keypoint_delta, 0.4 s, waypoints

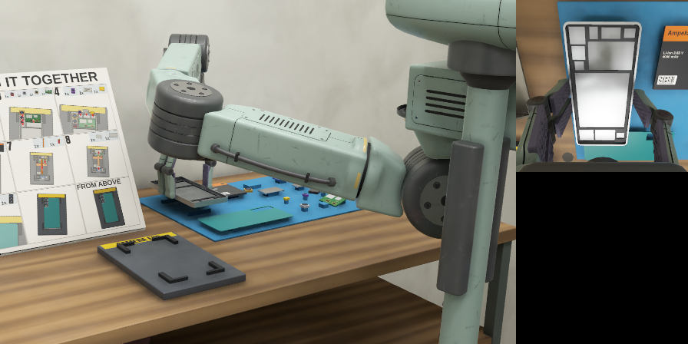R -119 426 1486, 0 100 0, 80 0 60, 75. Base. Camera 477, 1 26 97, 100 -3 0

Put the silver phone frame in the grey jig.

R534476350503501503499501493 B500500500
